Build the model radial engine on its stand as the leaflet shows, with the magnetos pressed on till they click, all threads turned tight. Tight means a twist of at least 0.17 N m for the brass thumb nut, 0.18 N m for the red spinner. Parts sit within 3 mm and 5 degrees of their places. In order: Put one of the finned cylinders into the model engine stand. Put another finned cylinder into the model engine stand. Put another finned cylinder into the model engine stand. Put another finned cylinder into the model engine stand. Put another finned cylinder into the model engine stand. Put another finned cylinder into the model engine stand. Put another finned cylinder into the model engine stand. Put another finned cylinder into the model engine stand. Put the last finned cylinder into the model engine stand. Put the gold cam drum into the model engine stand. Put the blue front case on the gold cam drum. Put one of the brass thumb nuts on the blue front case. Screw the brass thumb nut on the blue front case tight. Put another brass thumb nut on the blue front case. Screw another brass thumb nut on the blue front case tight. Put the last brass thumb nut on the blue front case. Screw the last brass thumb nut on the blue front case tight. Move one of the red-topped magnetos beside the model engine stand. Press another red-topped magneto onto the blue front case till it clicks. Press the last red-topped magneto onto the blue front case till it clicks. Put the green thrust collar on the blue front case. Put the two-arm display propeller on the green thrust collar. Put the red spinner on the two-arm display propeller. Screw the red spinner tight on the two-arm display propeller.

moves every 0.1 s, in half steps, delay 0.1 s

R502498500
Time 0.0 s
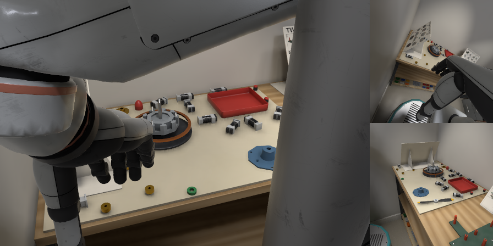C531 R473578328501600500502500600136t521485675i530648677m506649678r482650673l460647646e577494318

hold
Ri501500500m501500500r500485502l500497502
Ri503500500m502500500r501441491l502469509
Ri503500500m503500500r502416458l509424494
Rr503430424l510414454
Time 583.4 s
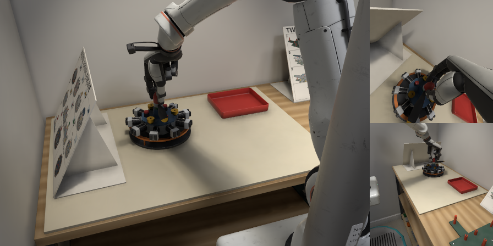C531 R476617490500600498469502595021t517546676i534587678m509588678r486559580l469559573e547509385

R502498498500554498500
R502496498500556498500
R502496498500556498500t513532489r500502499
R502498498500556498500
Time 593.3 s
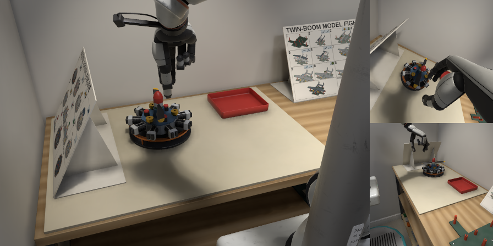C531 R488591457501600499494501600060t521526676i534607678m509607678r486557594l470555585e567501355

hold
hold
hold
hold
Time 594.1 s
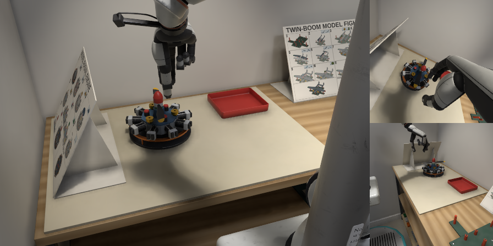C531 R488591457501600499494501600060t521526676i534607678m509607678r486557594l470555585e567501356

done
